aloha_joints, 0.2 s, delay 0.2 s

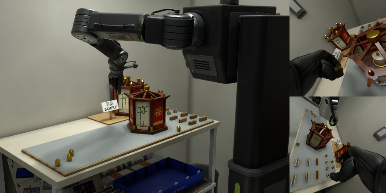R joints 99 66 -105 86 121 -56 -49, 545 -318 284, 0 0 -100, 51 86 0, 22, tips 12 16 104, 12 63 106, 5 36 62, -8 34 55, -18 33 50. L joints 96 35 -118 96 61 -37 53, 582 99 196, 0 0 -100, -89 45 0, 12, tips 13 -31 105, 17 -56 106, 3 -55 106, -8 -34 56, -18 -33 50. Torso joints 819. Base. Camera -704 883 507, 79 -57 -22, -58 -81 0
[1.682, 0.613, -2.060, 1.673, 1.060, -0.646, 0.924, 0.15, 0.013, -0.031, 0.105, 0.017, -0.056, 0.106, 0.003, -0.055, 0.106, -0.008, -0.034, 0.056, -0.018, -0.033, 0.050, 1.720, 1.147, -1.826, 1.506, 2.114, -0.986, -0.856, 0.27, 0.012, 0.016, 0.104, 0.012, 0.063, 0.106, 0.005, 0.036, 0.062, -0.008, 0.034, 0.055, -0.018, 0.033, 0.050, 0.819, 0.000, 0.000, 0.000]

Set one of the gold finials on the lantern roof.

[1.709, 0.456, -2.034, 1.599, 1.151, -0.671, 0.912, 0.00, 0.013, -0.035, 0.104, 0.017, -0.053, 0.104, 0.003, -0.053, 0.105, -0.008, -0.034, 0.056, -0.017, -0.033, 0.050, 1.725, 1.148, -1.825, 1.508, 2.114, -0.989, -0.853, 0.26, 0.012, 0.015, 0.104, 0.012, 0.063, 0.105, 0.005, 0.036, 0.062, -0.008, 0.034, 0.055, -0.018, 0.033, 0.050, 0.817, 0.000, 0.000, 0.000]
